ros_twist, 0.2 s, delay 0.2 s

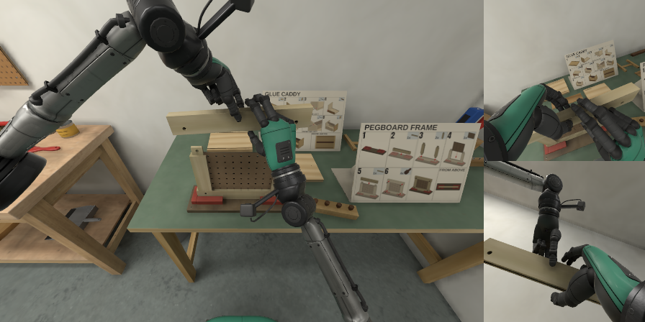R 466 -23 369, 92 39 0, 0 1 100, 67, tips 15 6 124, 24 88 126, 7 88 126, -10 40 65, -21 39 59. L 472 10 385, 2 -41 -91, -100 -3 -1, 18, tips 14 -28 124, 24 -61 125, 6 -61 125, -10 -43 56, -22 -41 51. Base. Head 0 39. Camera 103 0 557, 75 0 -66, 0 -100 0

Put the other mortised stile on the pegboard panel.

right_twist: {linear: {x: -0.017, y: -0.007, z: -0.001}, angular: {x: 0.00, y: 0.00, z: 0.00}}
right_gripper: {position: 0.067}
right_thumb: {thumb_x: 0.000, thumb_y: 0.000, thumb_z: 0.000}
right_index: {index_x: 0.000, index_y: 0.000, index_z: 0.000}
right_middle: {middle_x: 0.000, middle_y: 0.000, middle_z: 0.000}
right_ring: {ring_x: 0.000, ring_y: 0.000, ring_z: 0.000}
right_little: {little_x: -0.001, little_y: -0.001, little_z: 0.006}
left_twist: {linear: {x: 0.000, y: 0.000, z: 0.000}, angular: {x: 0.00, y: 0.00, z: 0.00}}
left_gripper: {position: 0.003}
left_thumb: {thumb_x: 0.000, thumb_y: 0.000, thumb_z: 0.000}
left_index: {index_x: 0.000, index_y: 0.000, index_z: 0.000}
left_middle: {middle_x: 0.000, middle_y: 0.000, middle_z: 0.000}
left_ring: {ring_x: 0.000, ring_y: 0.000, ring_z: 0.000}
left_little: {little_x: 0.000, little_y: 0.000, little_z: 0.000}
cmd_vel: {linear: {x: 0.000, y: 0.000}, angular: {z: 0.00}}
head: {pan: 0.00, tilt: 0.00}
